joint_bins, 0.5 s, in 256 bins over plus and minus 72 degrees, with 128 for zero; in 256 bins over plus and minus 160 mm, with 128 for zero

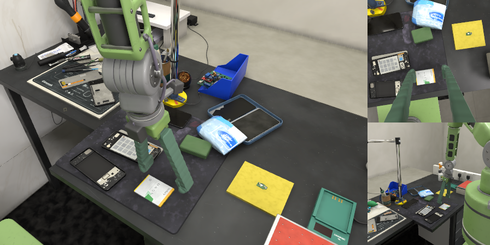R joints 27 53 119 -44 -4 18, 524 -218 824, 18 -4 -98, -1 -100 4, 96. Torso joints 109. Camera 169 -486 1387, 63 39 -67, 54 -84 2

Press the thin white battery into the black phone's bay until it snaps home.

127 129 128 98 128 158 175 128
